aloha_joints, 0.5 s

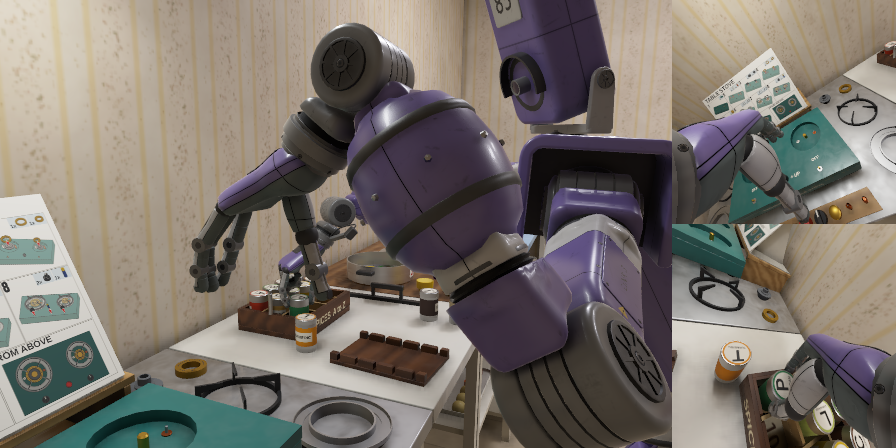R joints 113 41 -100 82 91 -41 -3, 613 -129 920, 0 0 -100, 72 69 0, 25, tips 15 18 124, 15 73 125, 7 45 63, -10 43 56. L joints 29 71 46 117 80 -106 13, 370 442 1146, 0 0 -100, -100 0 0, 96, tips 15 12 123, 21 -106 124, 4 -106 125, -13 -107 122. Torso joints 432. Base. Camera 124 882 1292, 36 -92 -17, -93 -36 -1
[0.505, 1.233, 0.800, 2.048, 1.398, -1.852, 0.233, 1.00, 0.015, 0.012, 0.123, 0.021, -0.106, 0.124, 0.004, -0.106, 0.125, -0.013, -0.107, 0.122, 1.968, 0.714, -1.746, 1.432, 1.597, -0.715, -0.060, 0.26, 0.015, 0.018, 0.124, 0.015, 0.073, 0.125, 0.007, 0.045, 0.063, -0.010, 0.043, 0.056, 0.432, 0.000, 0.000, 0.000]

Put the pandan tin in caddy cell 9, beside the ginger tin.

[0.504, 1.232, 0.799, 2.048, 1.397, -1.852, 0.233, 1.00, 0.015, 0.012, 0.123, 0.021, -0.106, 0.124, 0.004, -0.106, 0.125, -0.013, -0.107, 0.122, 1.971, 0.710, -1.772, 1.427, 1.603, -0.690, -0.061, 0.30, 0.015, 0.015, 0.124, 0.014, 0.075, 0.125, 0.007, 0.045, 0.063, -0.010, 0.042, 0.057, 0.433, 0.000, 0.000, 0.000]
